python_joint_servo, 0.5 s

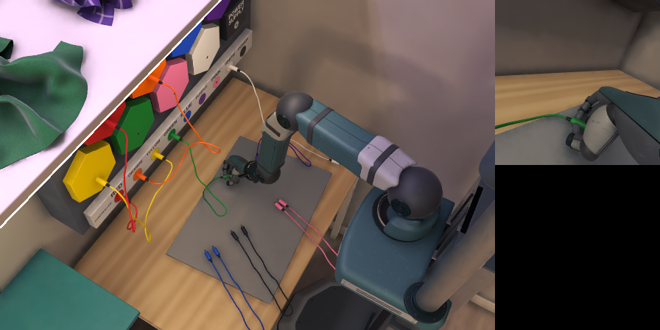R joints 13 86 89 -41 44, 621 -96 4, 36 34 -87, 69 -73 0, 1, tips 18 34 105, 20 57 107, 6 44 67. Torso joints 836. Base. Camera 95 681 1493, 27 -48 -83, -86 -51 1
arm.servo_j([0.229, 1.498, 1.555, -0.716, 0.766])
arm.gripper.move(0.001)
arm.move_thumb(0.018, 0.034, 0.105)
arm.move_index(0.020, 0.057, 0.107)
arm.move_middle(0.006, 0.044, 0.067)
torso.move(0.836)
base.move(0.000, 0.000, 0.000)

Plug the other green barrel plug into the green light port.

arm.servo_j([0.222, 1.454, 1.536, -0.563, 0.461])
arm.move_thumb(0.018, 0.033, 0.105)
arm.move_index(0.019, 0.056, 0.107)
arm.move_middle(0.006, 0.045, 0.066)
